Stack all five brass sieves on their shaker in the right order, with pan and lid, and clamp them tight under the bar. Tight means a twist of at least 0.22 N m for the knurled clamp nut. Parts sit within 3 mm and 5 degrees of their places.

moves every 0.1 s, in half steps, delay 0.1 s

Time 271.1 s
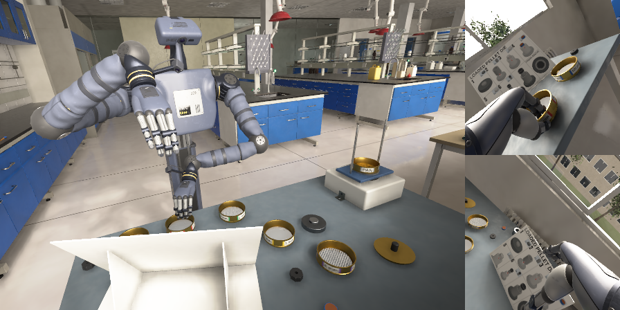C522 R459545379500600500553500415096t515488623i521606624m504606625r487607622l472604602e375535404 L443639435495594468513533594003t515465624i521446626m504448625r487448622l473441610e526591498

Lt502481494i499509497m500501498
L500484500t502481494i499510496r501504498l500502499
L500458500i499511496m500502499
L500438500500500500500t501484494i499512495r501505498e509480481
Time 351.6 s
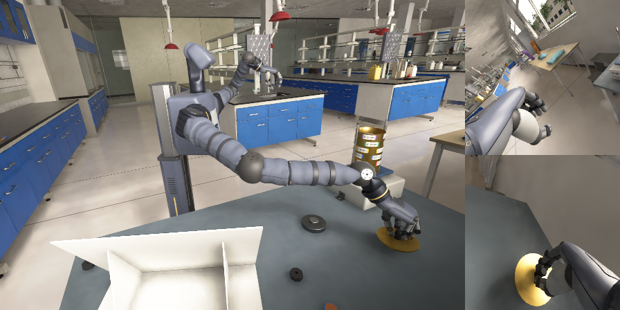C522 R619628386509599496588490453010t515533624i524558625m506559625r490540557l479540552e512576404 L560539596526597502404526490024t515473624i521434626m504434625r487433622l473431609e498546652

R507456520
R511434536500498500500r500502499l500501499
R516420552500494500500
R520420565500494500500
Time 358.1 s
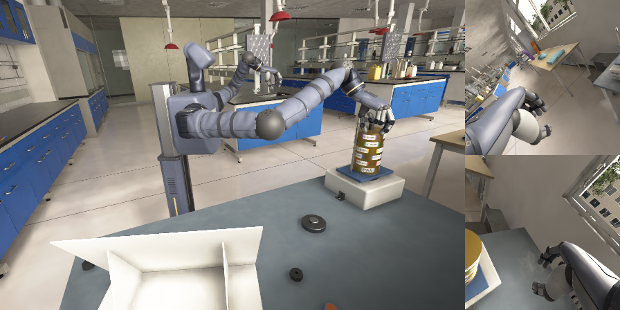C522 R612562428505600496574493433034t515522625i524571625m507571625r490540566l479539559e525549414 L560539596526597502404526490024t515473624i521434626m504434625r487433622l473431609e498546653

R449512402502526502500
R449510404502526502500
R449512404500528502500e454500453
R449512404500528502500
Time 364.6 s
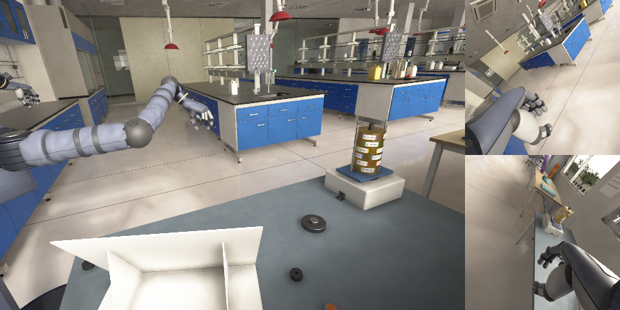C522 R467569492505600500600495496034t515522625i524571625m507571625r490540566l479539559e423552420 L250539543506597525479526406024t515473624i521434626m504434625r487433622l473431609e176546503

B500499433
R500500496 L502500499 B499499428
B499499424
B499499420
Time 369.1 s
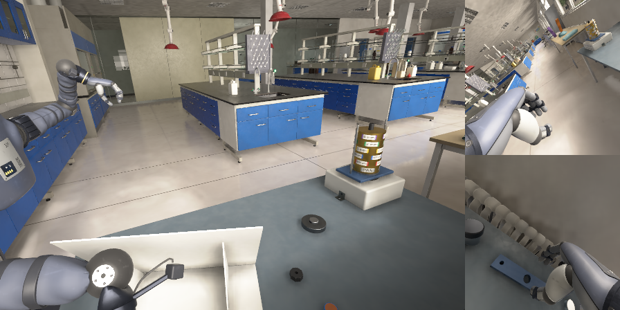C522 R462628293502600497538496408052t515513625i524580626m507580626r490540566l479539559e372569304 L358539525523597513416526452024t515473624i521434626m504434625r487433622l473431609e278546553

R503558508
R501554503
R499542502
R498530499
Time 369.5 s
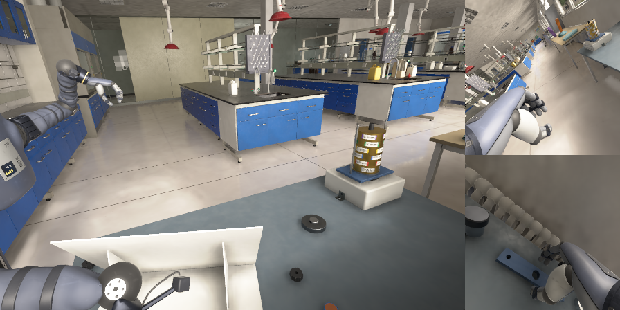C522 R462639294501600497538497408052t515513625i524580626m507580626r490540566l479539559e374573307 L358539525523597513416526452024t515473624i521434626m504434625r487433622l473431609e278546553

R500516500
hold
hold
hold
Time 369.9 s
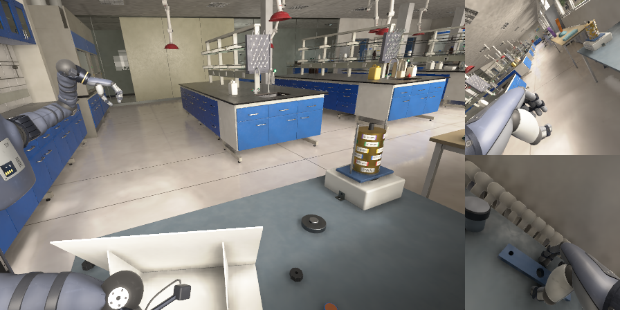C522 R462642294501600497538497408052t515513625i524580626m507580626r490540566l479539559e374574307 L358539525523597513416526452024t515473624i521434626m504434625r487433622l473431609e278546553

R500502500
R500500500
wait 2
Rt500507500i500494500m500495500
hold
Ri500494500m500495500
Rt500505500i500493500m500494500
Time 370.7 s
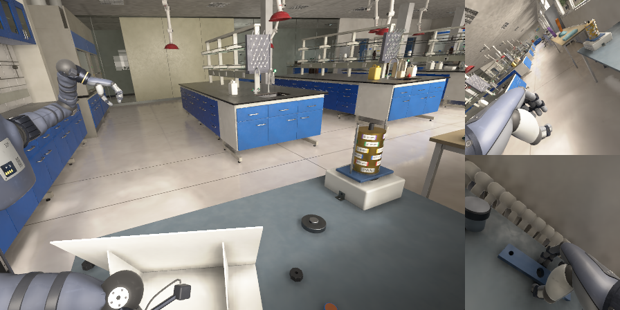C522 R462642295501600497538497408041t515519625i524574626m507575626r490540566l479539559e374574307 L358539526523597513416526452024t515473624i521434626m504434625r487433622l473431609e278546553

Rt500504500i500493500m500495500
Rt500504500i500493500m500494500
Rt500505500i500498499m500494500
Rt500505500m500494500
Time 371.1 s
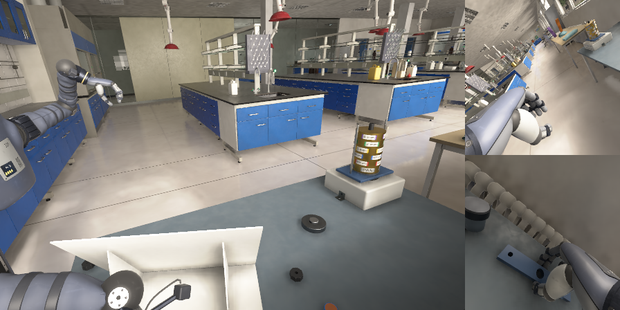C522 R462642294501600497538497408032t515522625i524568626m507569626r490540566l479539559e374574307 L358539525523597513416526452024t515473624i521434626m504434625r487433622l473431609e278546553

Rt500502499i499496499m500499499
Rt501511497i499491498m499495497r500500499l500501499
Rt502521494i498486497m499491496r500500497l500500498
Rt503527492i498485496m499488496l501500497
R500486500r500500497l501500497
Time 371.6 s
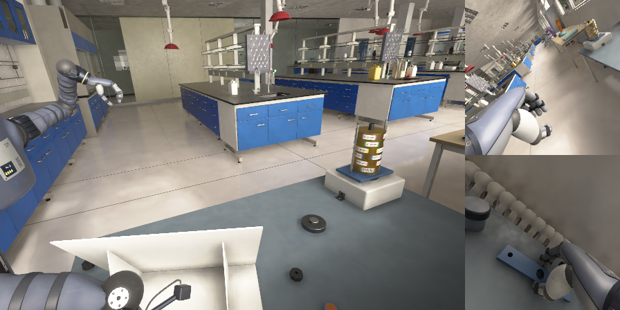C522 R462642294501600497538497408029t515523624i524567625m506567625r490540563l479539558e374574307 L358539525523597513416526452024t515473624i521434626m504434625r487433622l473431609e278546553

R500460500r500500497
R498436499r500500497l500500498
R496426500r500500497l500500498
R488422493500498500500
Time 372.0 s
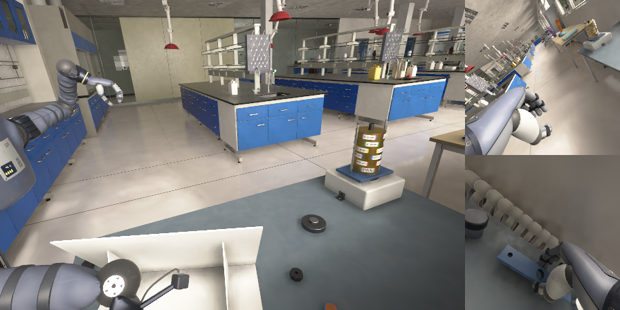C522 R462631294501600497538496407028t515523624i524566626m506567625r490540560l479539555e373570305 L358539525523597513416526452024t515473624i521434626m504434625r487433622l473431609e278546553

R475418486500496500500t502526492r500501497l500501498
R459414478500494500500
R448410473500492500500
R443410471500490500500r499501498l500501498
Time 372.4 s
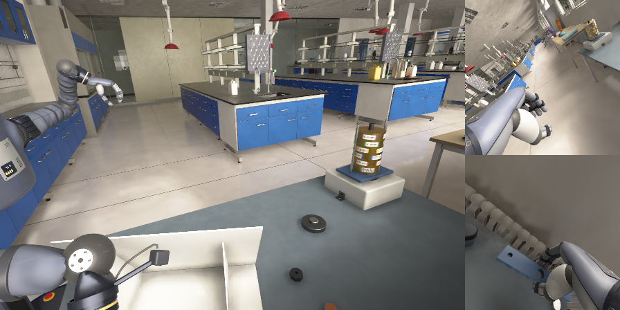C522 R454613290502600496542496409028t514523624i524566626m506567625r491541558l479540553e364562296 L358539525523597513416526452024t515473624i521434626m504434625r487433622l473431609e278546553

R443412471502490501500
R443414469502490501500
R442414468499490502500r500502499l500501499
R441414470499490502500
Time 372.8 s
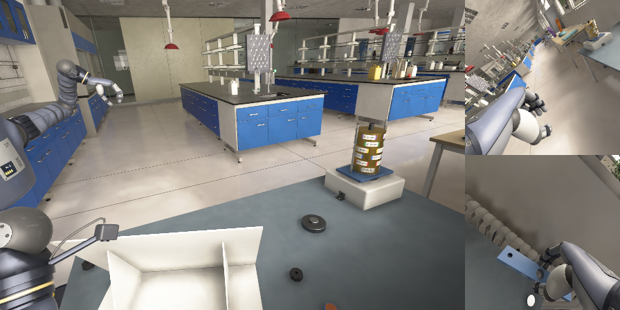C522 R442595284502600496548496413028t514523624i524566626m506567625r490542556l478541551e350556288 L358539525523597513416526452024t515473624i521434626m504434625r487433622l473431609e278546553

R441412470502490501500
R442412468500492500500
R442414468500492500500
R443416471500490500500
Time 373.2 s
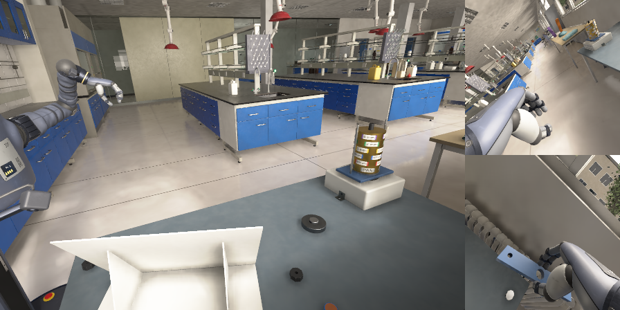C522 R429576277502600497554496416028t514523624i524566626m506567625r490543555l478542550e338551284 L358539525523597513416526452024t515473624i521434626m504434625r487433622l473431609e278546553

R443416471500490500500
R448422473502492501500e474500494
R458436477501494503500e488504497
R474458485499496502500
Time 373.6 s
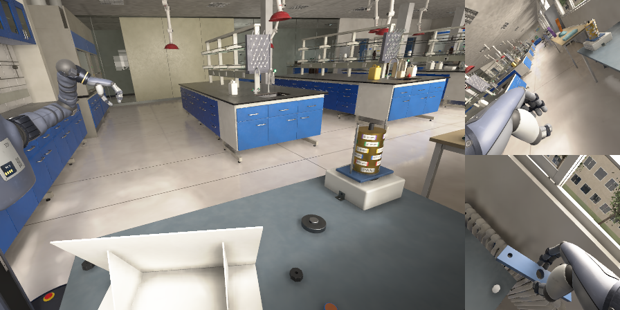C522 R418560271502600497559497420028t514523624i524566626m506567625r490543555l478542550e332551282 L358539525523597513416526452024t515473624i521434626m504434625r487433622l473431609e278546553

R490482494
R498496499
R500500500500500500500
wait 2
R499498502 B500500502
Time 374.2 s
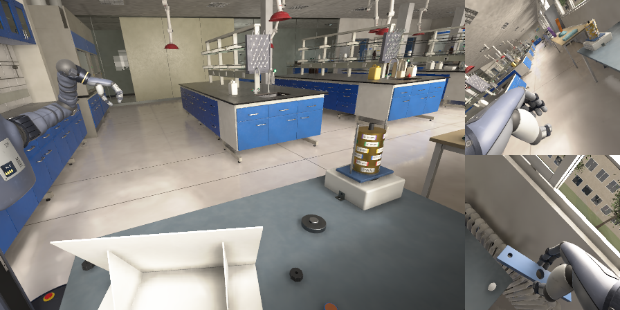C522 R417558270502600497560496420028t514523624i524566626m506567625r490543555l478542550e331551282 L358539525523597513416526452024t515473624i521434626m504434625r487433622l473431609e278546553

B500500508
B500500518
B500500529
R501498503 L498500504 B500500538
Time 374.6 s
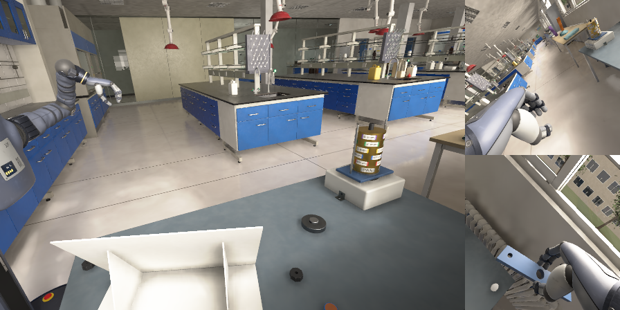C522 R422558275502600497563496422028t514523624i524566626m506567625r490543555l478542550e338551285 L354539528522597513418526449024t515473624i521434626m504434625r487433622l473431609e271546553

L497500503 B500500546
R501498503 B500500554
R501498503500498500500 B500500561
B500500567
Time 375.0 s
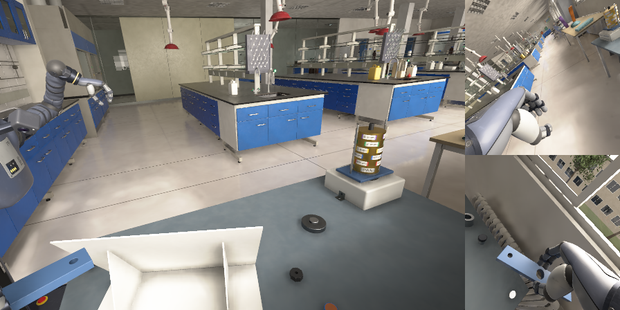C522 R440558297502600497574496432028t514523624i524566626m506567625r490543555l478542550e357551295 L336539537520597517426526438024t515473624i521434626m504434625r487433622l473431609e249546549

B500500572
R499496502 B500500577
L496500502 B500500580
R499498501 B500500582
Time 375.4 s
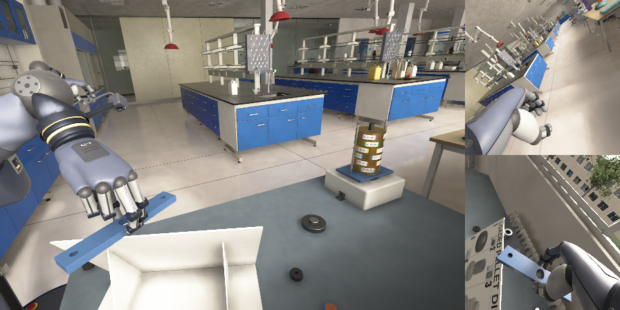C522 R462558334503600498587497451028t514523624i524566626m506567625r490543555l478542550e381551314 L307539545516597521441526423024t515473624i521434626m504434625r487433622l473431609e219546538

R499498501 B501500583
B501500582
B500500581
L500500500 B500500578
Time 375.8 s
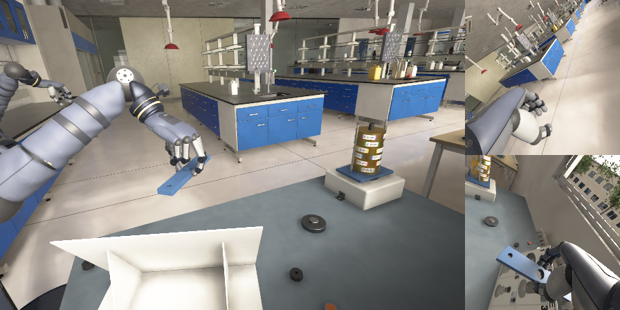C522 R475558380503600498596497473028t514523624i524566626m506567625r490543555l478542550e402551341 L274539547511597524462526411024t515473624i521434626m504434625r487433622l473431609e190546518

B500500575
B500500569
B500500564
R499498498 B500500557
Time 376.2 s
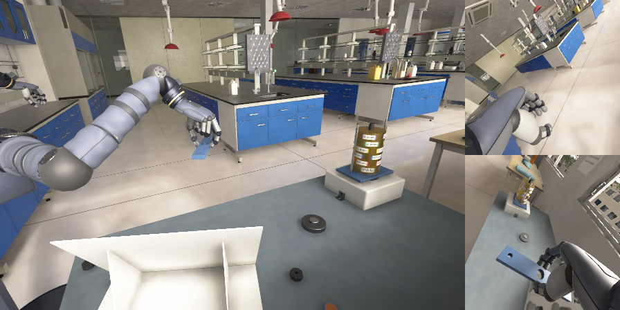C522 R478558422503600499600496495028t514523624i524566626m506567625r490543555l478542550e415551368 L245539542505597526482526405024t515473624i521434626m504434625r487433622l473431609e170546496

L502500499 B500500549
R499498496 B500500540
B500500532
R502500498 B500500523
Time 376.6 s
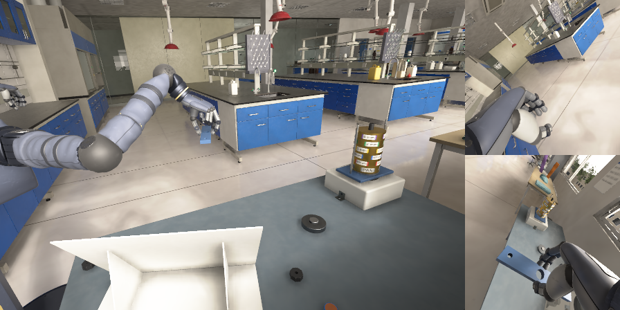C522 R474558449504600500600496509028t514523624i524566626m506567625r490543555l478542550e419551384 L227539535502597526495526404024t515473624i521434626m504434625r487433622l473431609e161546481

B501500513
R501498496 L502500502
L502500502 B503500497
B508500492
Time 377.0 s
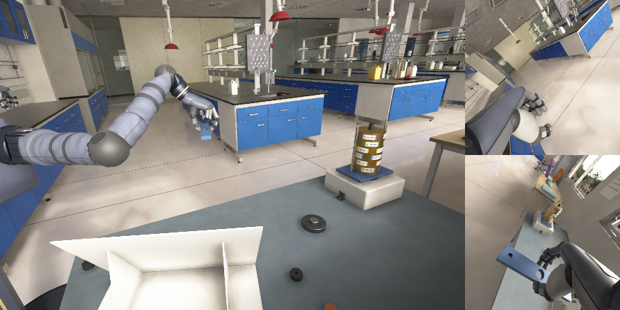C522 R473558455504600500599496512028t514523624i524566626m506567625r490543555l478542550e420550387 L224539534501597526498526403024t515473624i521434626m504434625r487433622l473431609e160546480

B513500487
B518499483
R499500504500502500500 B523499479
R500500500 L502500502 B527499477
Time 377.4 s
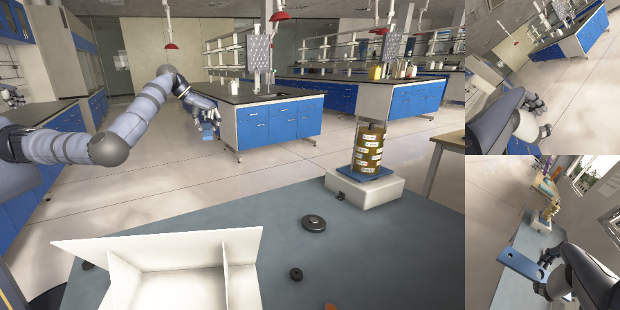C522 R476558452504600500600496507028t514523624i524566626m506567625r490543555l478542550e420550387 L231539542502597526494526404024t515473624i521434626m504434625r487433622l473431609e165546493

B531499474
B536499469
R500500500 B541499465
B544498460
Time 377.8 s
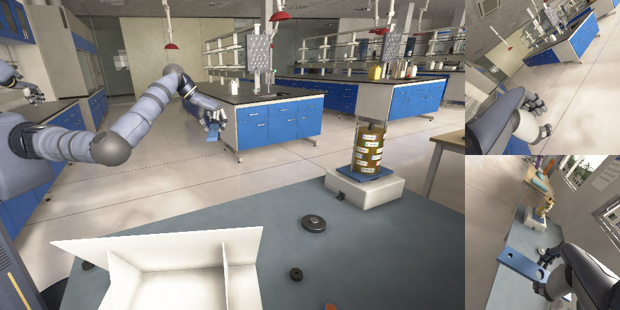C522 R483558449504600500600496498028t514523624i524566626m506567625r490543555l478542550e421550390 L246539560504596526486526405024t515473624i521434626m504434625r487433622l473431609e177546518

B548498455
R501498497 B552498453
Rt504526492m500488495 B555497451
B558497447
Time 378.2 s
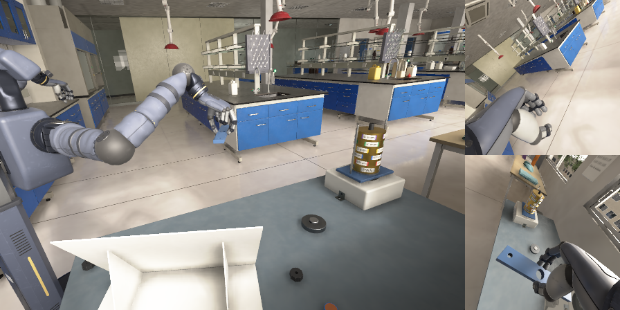C522 R492558442504600499599496485028t514523624i524566626m506567625r490543555l478542550e423550391 L272539584508596525473526407024t515473624i521434626m504434625r487433622l473431609e200546553

L503500501 B561497445
L503500501 B564497443
B567496439
B569496437
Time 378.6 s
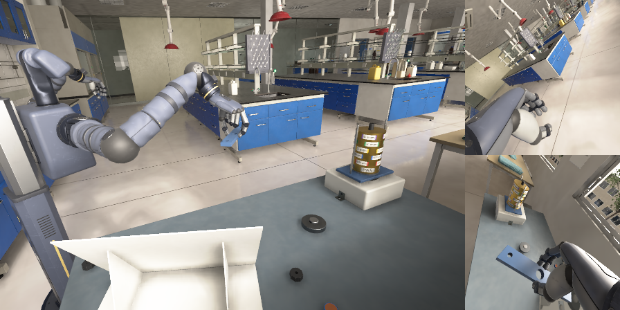C522 R502558431503600499595496468028t515523624i524566626m506567625r490543555l478542550e426550393 L310539609512597523458526413024t515473624i521434626m504434625r487433622l473431609e234546592

R502500499 B571496436
B572495435
B574495433
B575495433
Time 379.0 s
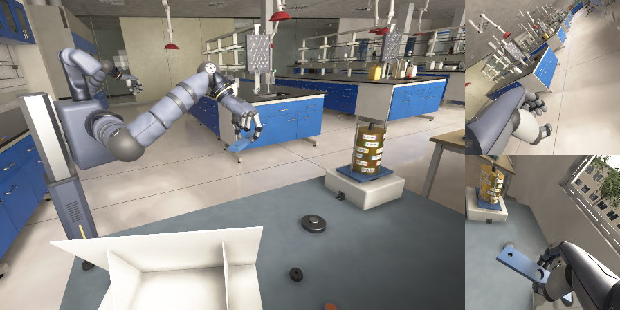C522 R512558417503600498586496450028t515523624i524566626m506567625r490543555l478542550e429550395 L359539629516597520441526423024t515473624i521434626m504434625r487433622l473431609e281546627

B575495434
B575495432
B576495432
B576495432
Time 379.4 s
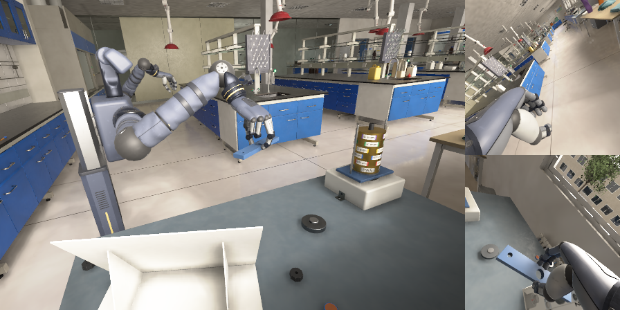C522 R519558401502600497574496433028t515523624i524566626m506567625r490543555l478542550e433550396 L412539640520597517427526437024t515473624i521434626m504434625r487433622l473431609e336546654

B575495432
B574495433
B573495434
B572495436
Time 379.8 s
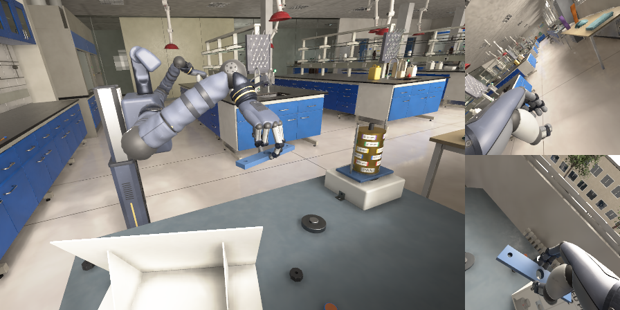C522 R522558384502600497559496419028t515523624i524566626m506567625r490543555l478542550e437550396 L467539639523597512416526453024t515473624i521434626m504434625r487433622l473431609e394546669

B570495437
B568495440
B566496443
B564496446
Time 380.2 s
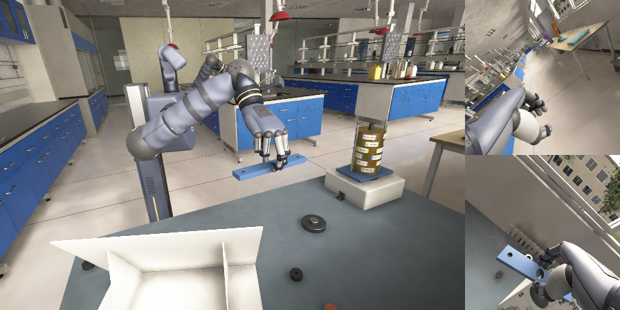C522 R521558367501600497542496410028t515523624i524566626m506567625r490543555l478542550e441550396 L517539628525597508408526471024t515473624i521434626m504434625r487433622l473431609e451546671

B560496448
B557497450
B554497455
R498498500 B551498458
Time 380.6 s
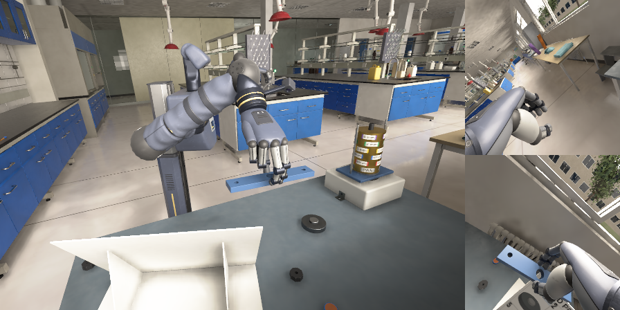C522 R519558353501600496527496404028t515523624i524566626m506567625r490543555l478542550e444550395 L557539612526597503404526486024t515473624i521434626m504434625r487433622l473431609e498546665

B546498461
R500498502 B542498465
B539498468
R498498500 B535499473
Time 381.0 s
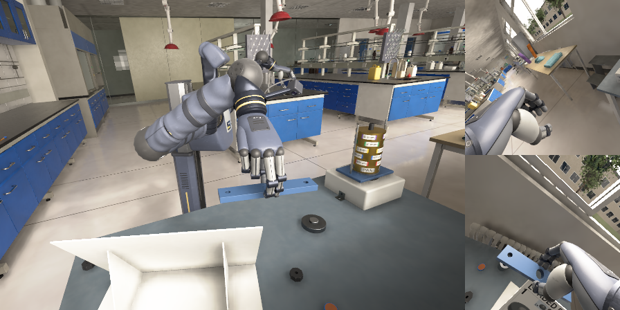C522 R515558343500600496515496401028t515523624i524566626m506567625r490543555l478542550e446550394 L585539594526597500403526498024t515473624i521434626m504434625r487433622l473431609e532546656

L498500502 B530499478
R500498502 B525499481
Rt502526492m499489496 B521500485
R498498502 L494498503 B516500489
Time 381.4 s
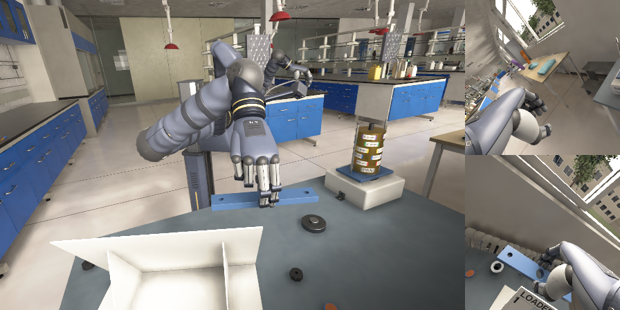C522 R513558336500600496507496400028t515523624i524566626m506567625r490543555l478542550e448550393 L602539582526597498404526506024t515473624i521434626m504434625r487433622l473431609e552546648

R500498502 B512500492
B507500494
hold
hold
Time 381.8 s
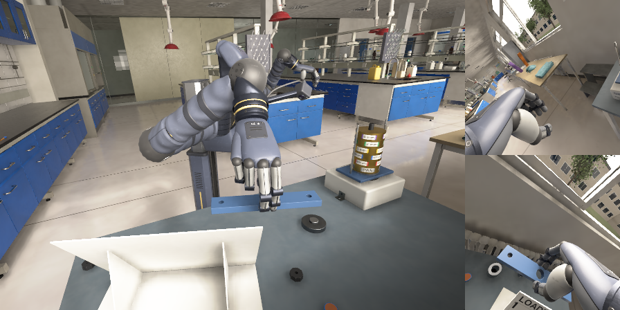C522 R514558334500600496505496400028t514523624i524566626m506567625r490543555l478542550e450550392 L607539579526597498404526507024t515473624i521434626m504434625r487433622l473431609e556546647

hold
hold
hold
hold
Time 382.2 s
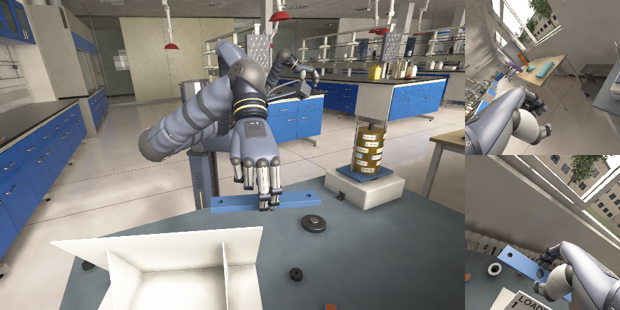C522 R513558335500600496505496400028t514523624i524566626m506567625r490543555l478542550e449550392 L607539579526597498404526507024t515473624i521434626m504434625r487433622l473431609e556546646

hold
hold
hold
hold
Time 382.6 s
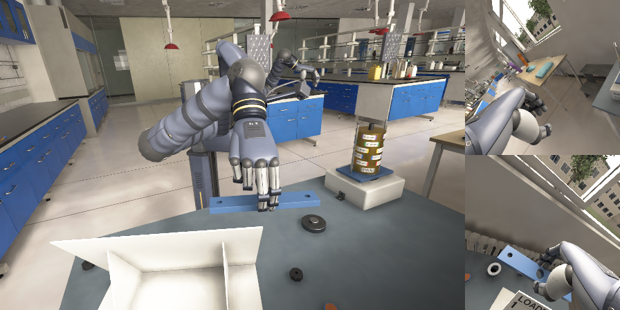C522 R513558335500600496505496400028t514523624i524566626m506567625r490543555l478542550e449550392 L607539579526597498404526508024t515473624i521434626m504434625r487433622l473431609e557546646

R526494523500494500500
R554490547500488500500
R574490563500484500500
R581490570500482500500
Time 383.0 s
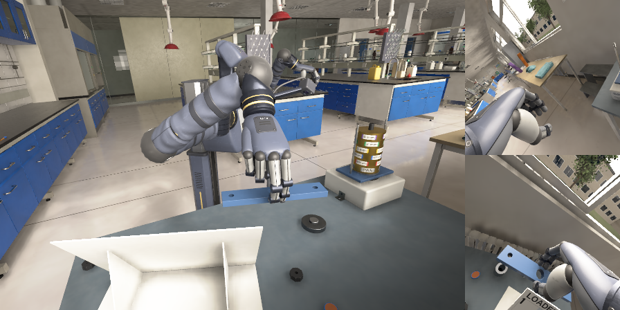C522 R522557343500600496512496401028t514523624i524566626m506567625r490543555l478542550e453551391 L607539579526597498404526508024t515473624i521434626m504434625r487433622l473431609e557546646

R584490573500482500500
R584492573500482500500
R584494573500482500500
R584496573502482500500
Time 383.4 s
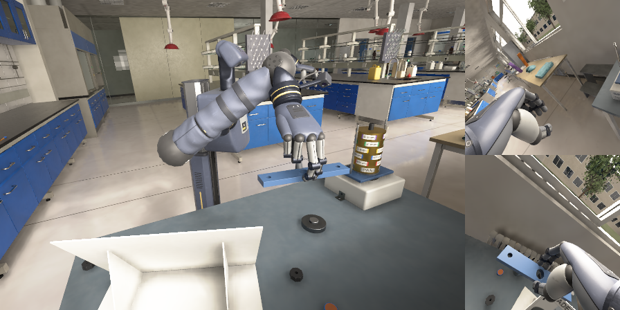C522 R540555358501600496525496403028t514523624i524566626m506567625r490543555l478542550e467552387 L607539579526597498404526508024t515473624i521434626m504434625r487433622l473431609e557546646

R584496573502482500500
R584496573500482500500e581502496
R584498571500484500500e582500498
R584500571500486500500e585496504
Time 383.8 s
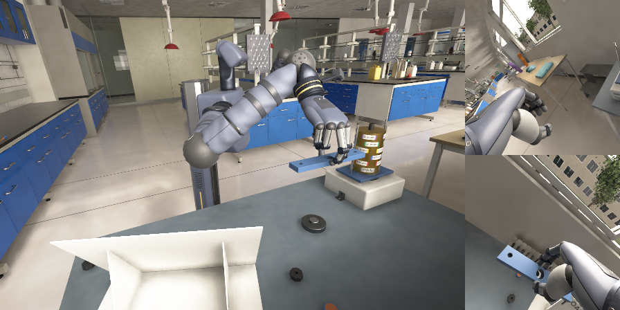C522 R559555374501600496537496407028t514523624i524566626m506567625r490543555l478542550e484553385 L607539579526597498404526508024t515473624i521434626m504434625r487433622l473431609e557546646

R586502573502486500500e584492508
R586502573502486500500e583488512
R584502571500488500500e577484515
R584502571500488500500e572476519
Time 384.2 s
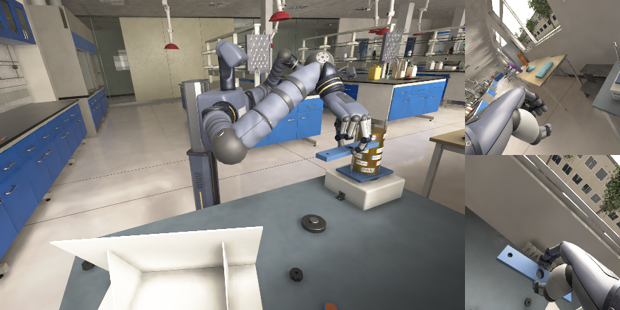C522 R577556389501600497546497411028t514523624i524566626m506567625r490543555l478542550e502551387 L607539579526597498404526508024t515473624i521434626m504434625r487433622l473431609e557546646

R582502574500490500500e566466522
R582502574500492498500e563454527
R583502576500492498500e560448532
R581502576e562444539
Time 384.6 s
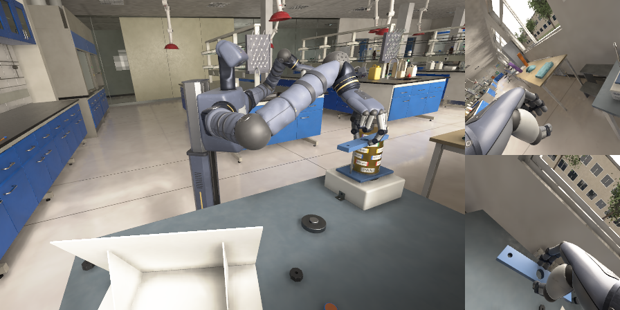C522 R595557405501600497552496415028t514523624i524566626m506567625r490543555l478542550e516542393 L607539579526597498404526508024t515473624i521434626m504434625r487433622l473431609e556546646

R579502577502496500500e561444546
R577500579e569460552
R574496582500498498500
R572496584500500498500
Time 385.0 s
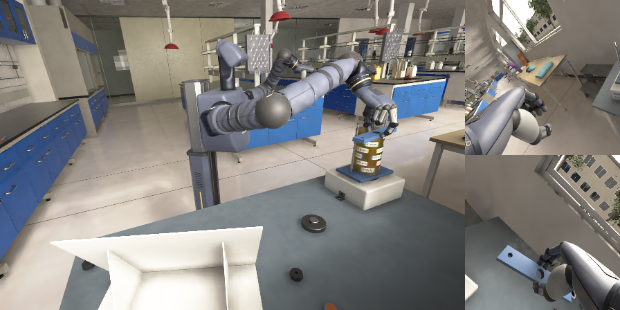C522 R612557422501600497554497416028t514523624i524566626m506567625r490543555l478542550e531533405 L607539579526597498404526508024t515473624i521434626m504434625r487433622l473431609e556546646

R567494588500502500500e568468575
R561490591500504500500e562462583
R556482594500508498500e561474589
R549482598500510498500e557474598
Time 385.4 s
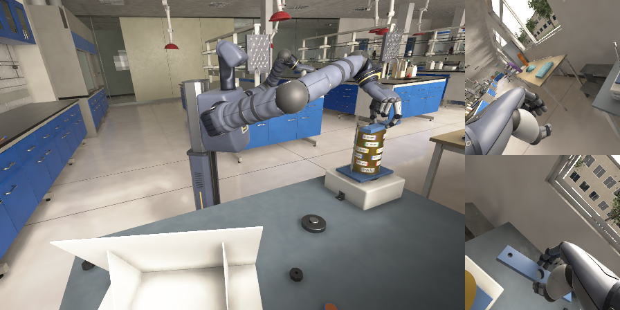C522 R626555441501600497551497414028t514523624i524566626m506567625r490543555l478542550e546527422 L607539579526597498404526508024t515473624i521434626m504434625r487433622l473431609e557546646

R543480601500510498500e548468606
R539478600500512498500e541474612
R532482595500512500500
R523490585500512500500
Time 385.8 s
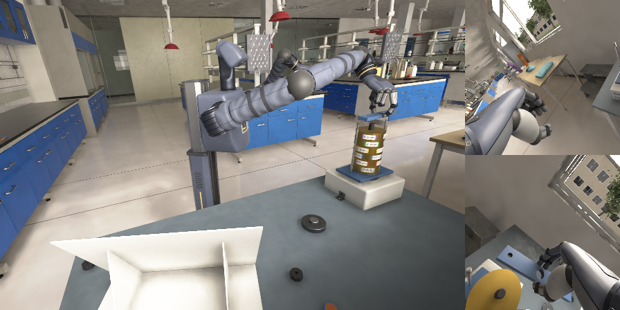C522 R635551462501600497543497410028t514523624i524566626m506567625r490543555l478542550e555522446 L607539579526597498404526508024t515473624i521434626m504434625r487433622l473431609e557546646

R515504566500510498500
R511518547500508498500
R505534523
R502542508
